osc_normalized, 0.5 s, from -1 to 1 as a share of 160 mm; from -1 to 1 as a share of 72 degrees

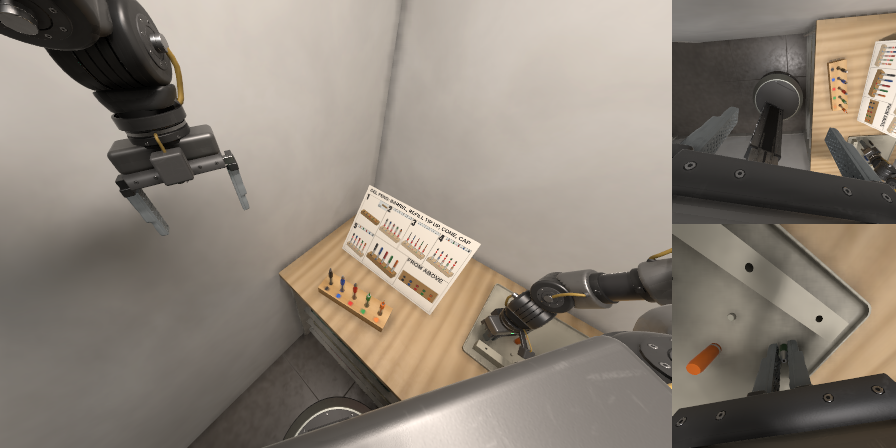R 237 -557 19, 0 0 -100, 18 98 0, 11. L 430 119 543, -8 -2 -100, 25 -97 0, 110. Base. Camera 128 -20 787, 67 -17 -72, -24 -97 0

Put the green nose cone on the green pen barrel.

[0.024, 0.044, 0.192, 0.000, 0.000, 0.063, 0.86, 0.000, 0.000, 0.000, 0.000, 0.000, 0.000, -1.00, 0.000, 0.000, 0.000]
